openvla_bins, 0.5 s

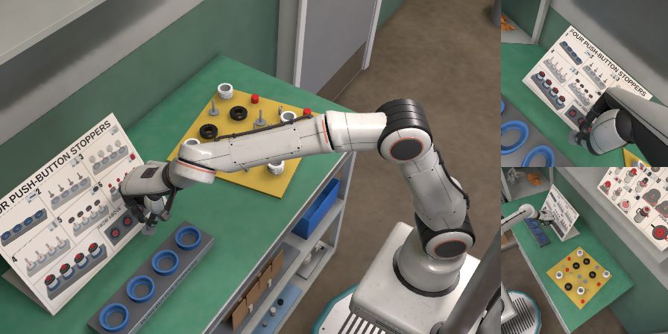R -254 126 1330, -6 65 76, -90 -36 24, 0, tips 21 54 177, 23 80 178, 9 63 97, -14 59 86, -30 57 78. Base. Camera 1201, 0 -67 -74

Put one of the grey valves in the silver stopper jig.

102 195 68 128 124 124 0 128 128 128 128 128 128 128 128 128 128 128 128 128 128 128 128 128 128
